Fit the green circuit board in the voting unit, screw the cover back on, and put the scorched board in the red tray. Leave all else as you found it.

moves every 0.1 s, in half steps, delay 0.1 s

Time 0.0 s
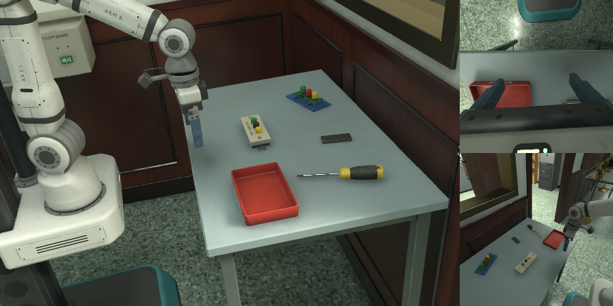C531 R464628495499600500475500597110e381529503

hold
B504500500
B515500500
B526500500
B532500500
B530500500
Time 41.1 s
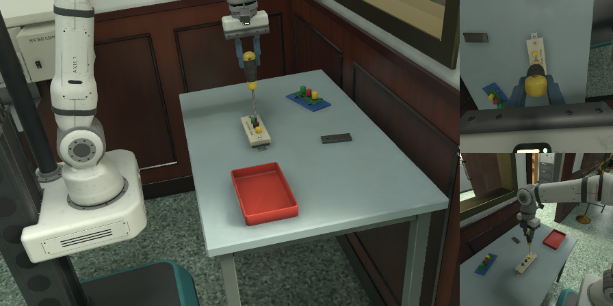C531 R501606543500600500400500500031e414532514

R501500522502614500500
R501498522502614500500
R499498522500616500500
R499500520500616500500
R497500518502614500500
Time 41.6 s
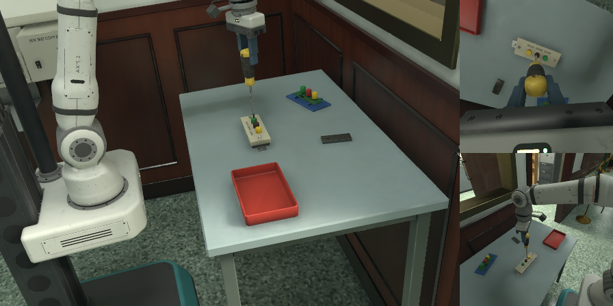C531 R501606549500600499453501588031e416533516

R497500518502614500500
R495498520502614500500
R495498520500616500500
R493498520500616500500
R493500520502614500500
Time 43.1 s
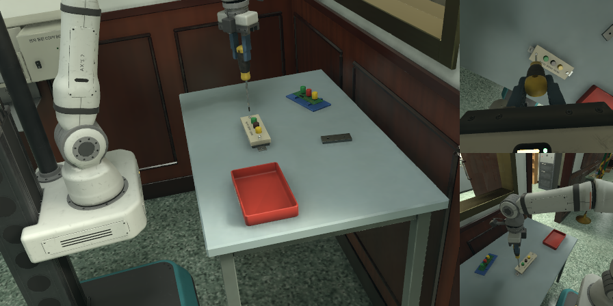C531 R496610565500600500570500429031e417533521

hold
hold
R500510498
R498520498
R500522498
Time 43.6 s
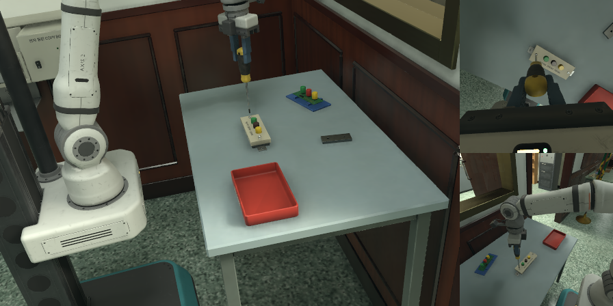C531 R496611564500600500569500428031e417534521

R500516500
R500510500
hold
hold
R502506498500450500500
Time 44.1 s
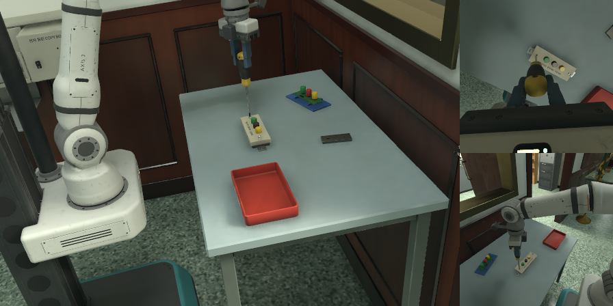C531 R496614564500600500570500428031e418534521

R504506498500402500500
R504506498500382500500
R504506500500380500500
R504506500500380500500
R506506502498380500500
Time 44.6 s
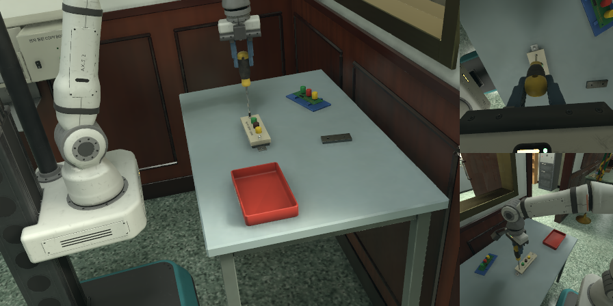C531 R497614564500600500599500510031e418534521

R504504502498380500500
R504504504500380500500
R502504504500380500500
R502504506498380500500
R500504506498380500500
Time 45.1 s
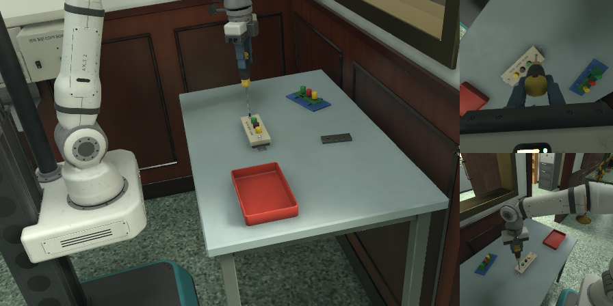C531 R498614565500600500535500594031e419534522

R500504506500380500500
R498504504500380500500
R498504504498380500500
R496504504498382500500
R496504504498382500500
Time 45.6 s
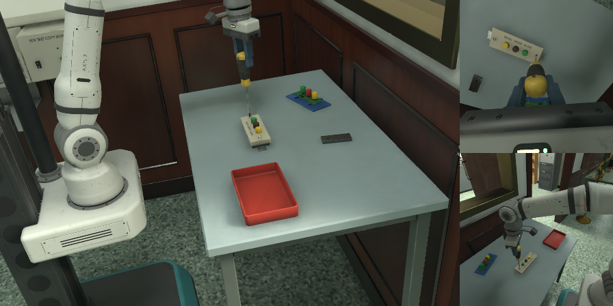C531 R498614566500600500432500573031e419534522

R496504502498380500500
R496504500498380500500
R496504498500380500500
R494504498498380500500
R496504498498380500500
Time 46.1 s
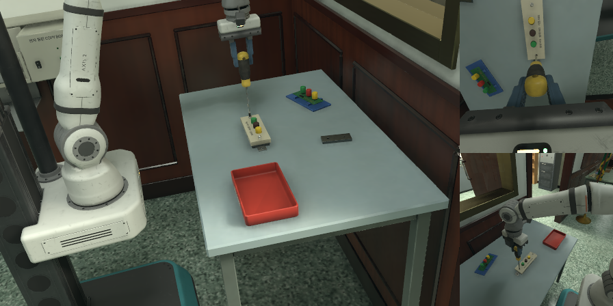C531 R496614566500600500404500472031e418534522

R496504496498380500500
R498504494500380500500
R498504494498380500500
R498504496498380500500
R500502496498390498500
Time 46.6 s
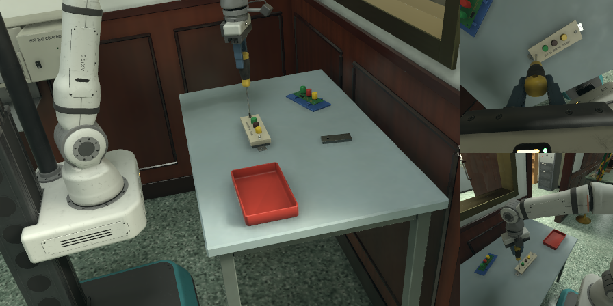C531 R496614565500600500482500402031e418534521

R500496496500430500500
R502490498500482500500
R500490502500544500500
R498494504500590500500
R500498504502610500500
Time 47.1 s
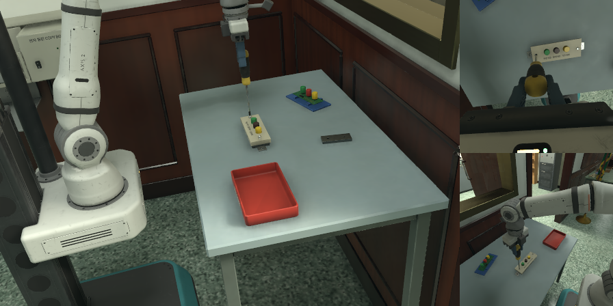C531 R496613565500600500500500400031e417534521

R502500504502614500500
R502500504500616500500
R504500504500616500500
R504498502500614500500
R504498502502614500500
